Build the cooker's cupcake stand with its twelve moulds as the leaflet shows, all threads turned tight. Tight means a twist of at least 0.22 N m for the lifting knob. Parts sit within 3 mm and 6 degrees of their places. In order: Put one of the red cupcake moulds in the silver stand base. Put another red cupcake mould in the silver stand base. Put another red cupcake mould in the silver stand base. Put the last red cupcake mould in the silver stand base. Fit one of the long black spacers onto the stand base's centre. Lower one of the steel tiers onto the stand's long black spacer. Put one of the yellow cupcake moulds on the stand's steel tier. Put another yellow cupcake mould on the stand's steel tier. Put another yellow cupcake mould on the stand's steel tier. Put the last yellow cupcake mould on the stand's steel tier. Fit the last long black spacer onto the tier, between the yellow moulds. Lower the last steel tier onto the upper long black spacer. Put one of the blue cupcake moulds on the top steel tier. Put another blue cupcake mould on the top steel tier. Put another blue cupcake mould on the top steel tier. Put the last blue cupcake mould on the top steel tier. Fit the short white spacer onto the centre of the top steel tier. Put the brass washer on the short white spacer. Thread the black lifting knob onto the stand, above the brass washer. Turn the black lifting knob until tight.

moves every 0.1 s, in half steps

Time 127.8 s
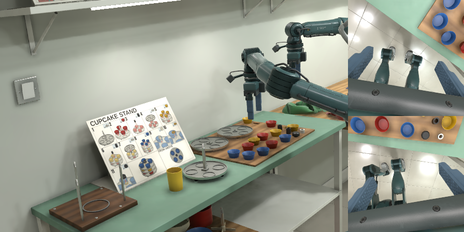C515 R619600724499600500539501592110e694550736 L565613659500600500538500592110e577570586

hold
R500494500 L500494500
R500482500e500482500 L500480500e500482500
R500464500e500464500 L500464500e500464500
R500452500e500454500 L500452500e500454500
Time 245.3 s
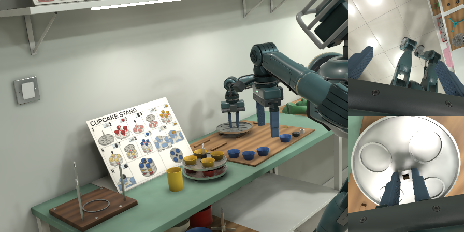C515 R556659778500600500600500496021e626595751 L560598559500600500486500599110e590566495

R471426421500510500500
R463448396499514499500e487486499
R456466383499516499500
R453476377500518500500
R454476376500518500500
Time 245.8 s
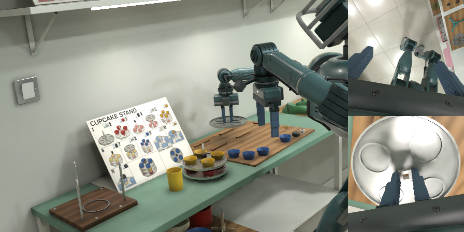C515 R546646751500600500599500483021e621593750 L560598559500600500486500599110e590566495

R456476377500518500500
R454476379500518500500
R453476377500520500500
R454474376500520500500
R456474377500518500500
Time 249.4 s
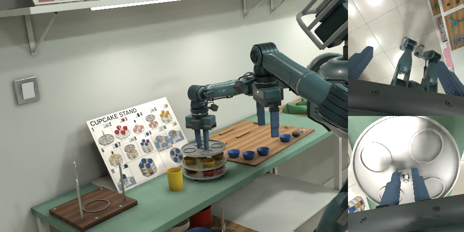C515 R514645665500600499584499446021e573596712 L560598559500600500486500599110e590567495

hold
hold
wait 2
R500510500
R500520500
R500520500
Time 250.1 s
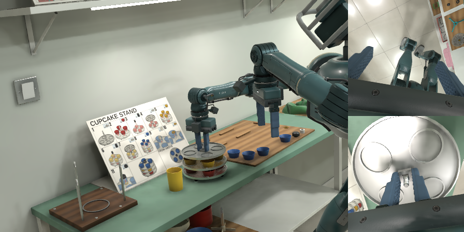C515 R514647665500600499584499446021e573597712 L560598559500600500486500599110e590567495

R500514500
hold
R500502500
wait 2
R500500500501500501510
R500500500501500501507
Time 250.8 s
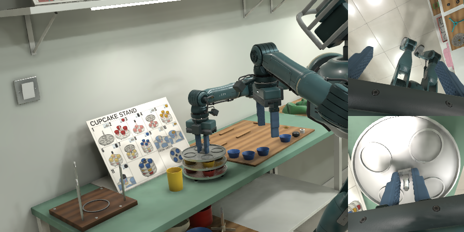C515 R514649665500600499584499446021e573598712 L560598559500600500486500599110e590567495

hold
hold
R500480500
R500446500
R517428511
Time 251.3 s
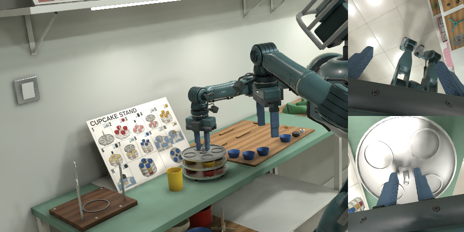C515 R514644665500600500584500446028e573595712 L560598559500600500486500599110e590567495

R547432532500498500500
R574458556500496500500
R594492570499494499500
R604516577499492499540
R606522577500492497500
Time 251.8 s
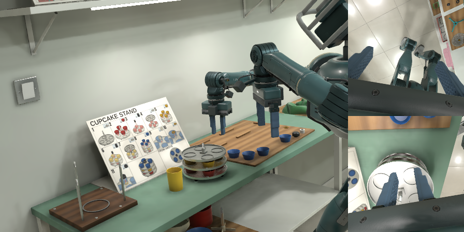C515 R534636680499600499587501450034e588593732 L560598559500600500486500599110e590567495

R606520577501492499500
R606522577501494499500
R608522579500494497500
R608522579500492497500
R608520579500492497500
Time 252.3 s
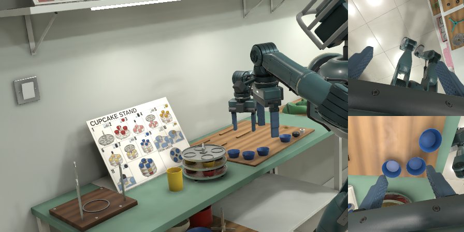C515 R562641701499600500590501456068e619592749 L560598559500600500486500599110e590567495

R606520577499494499500
R605520576499494499500
R605520576500492497500
R604520574501492499500
R599518573500494500500
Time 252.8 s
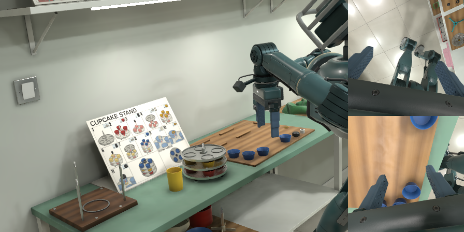C515 R590646721499600500593501462068e659581750 L560598559500600500486500599110e590567495

R588520565
R574526553499498499500e580468461
R554532539e549484473
R533538524
R516532513
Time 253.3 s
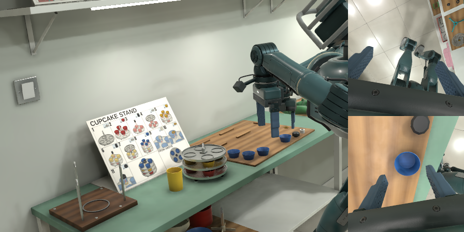C515 R608654734500600499593500464068e678573741 L560598559500600500486500599110e590567495

hold
hold
hold
R500500500
R500502500
R499516499
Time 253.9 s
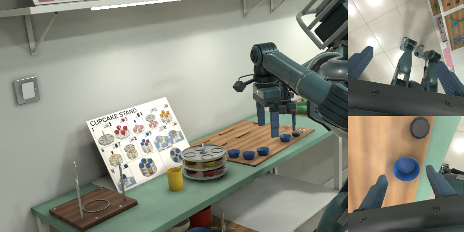C515 R608656735500600500593500464068e678573742 L560598559500600500486500599110e590567495

R499532496
R500538497
R499534499
R499526499
R500518500
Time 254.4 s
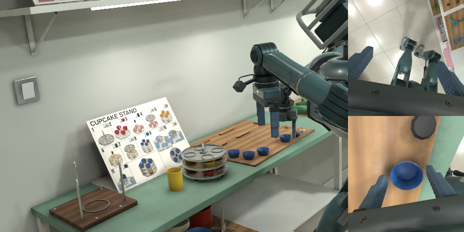C515 R608665734500600500593500464068e674574744 L560598559500600500486500599110e590567495

hold
R500502500
hold
hold
R500500500501500499479
hold
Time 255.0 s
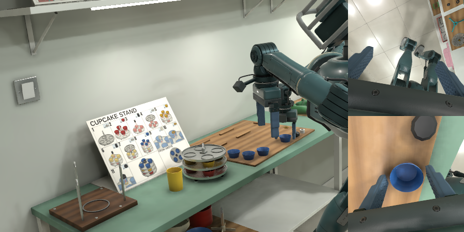C515 R608666734500600500593500464068e673574744 L560598559500600500486500599110e590567495

hold
hold
hold
hold
R500494500500500500493
R499464499500500500504
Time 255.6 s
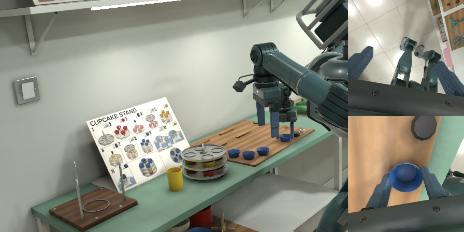C515 R608664734501600500593500464052e673574744 L560598559500600500486500599110e590567495

R493430493
R467422470500496500500e500510503
R437432444500492500500
R415454424500490500500
R405472414500488500500
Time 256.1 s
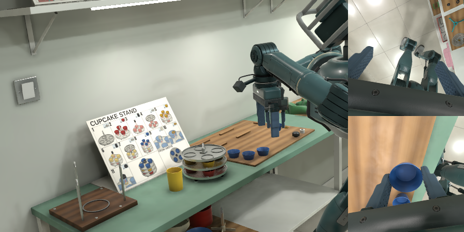C515 R594648721500600500595500470052e666578748 L560598559500600500486500599110e590567495

R401478410500486500500
R399480411500486500500
R399480411500486500500e340546499
R401480410500486503500e341532478
R401480410500486503500e351528463
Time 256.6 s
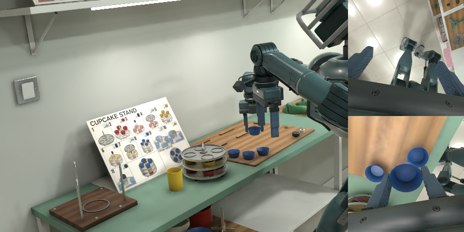C515 R567642697500600501598500482052e624591751 L560598559500600500486500599110e590566495

R401480410500486500500e358522450
R401480410500486500500
R401480410499486501500
R402480409499486501500
R403480410500486503500
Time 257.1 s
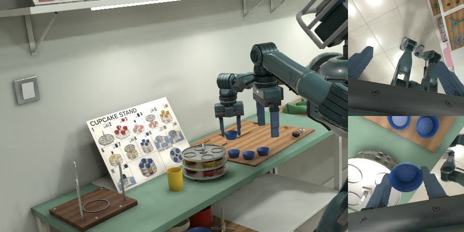C515 R540637673501600500600499495052e589595733 L560598559500600500486500599110e590566495

R405480414500488503500
R409482418499488501500
R419492428
R433502440500496503500
R455518461500498503500
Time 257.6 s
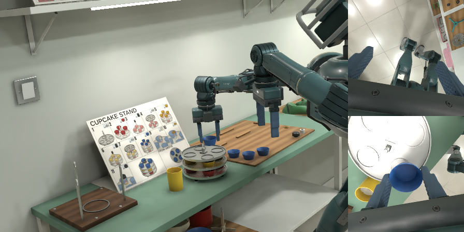C515 R520635653500600501600500502052e571592709 L560598559500600500486500599110e590566495

R473528479
R487524493
hold
hold
hold
hold
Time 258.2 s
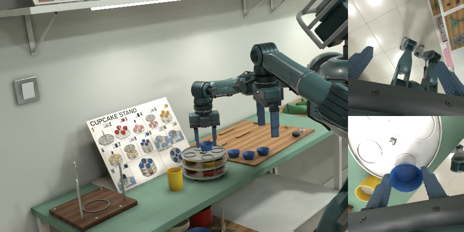C515 R517638651500600500600500502052e569593705 L560598559500600500486500599110e590566495

R501514501
R501528501
R501532501
R500528500
R500520500
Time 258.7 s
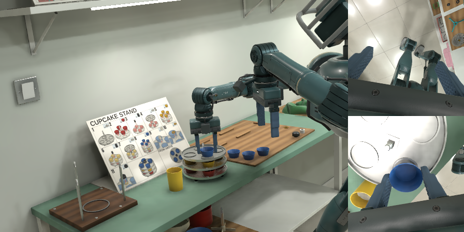C515 R517645652500600500600500502052e570596705 L560598559500600500486500599110e590566495

R499514501
R499508501
hold
hold
hold
R501500499500500500511
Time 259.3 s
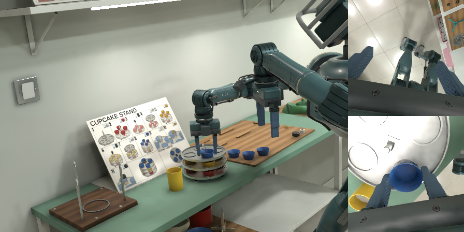C515 R517646652500600500600500502052e570597705 L560598559500600500486500599110e590566495

hold
R500500500
hold
R500482500
R500448500
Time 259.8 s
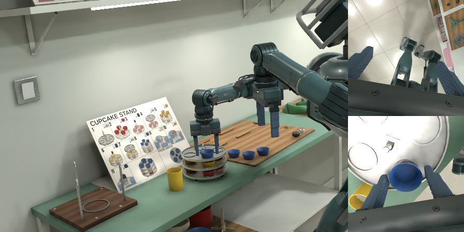C515 R517646652500600500600500502063e570596705 L560598559500600500486500599110e590566495

R510430518500498500500
R530436549500494500500
R548470579500490500500
R558508594499490499500
R563538602500490497505
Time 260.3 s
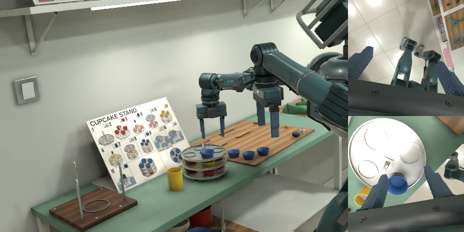C515 R526634666499600500600501508063e578592720 L560598559500600500486500599110e590566495

R563548602500488497500
R561548597500488497500
R558546594500490500500
R551546582500492500500
R541546566500494497500
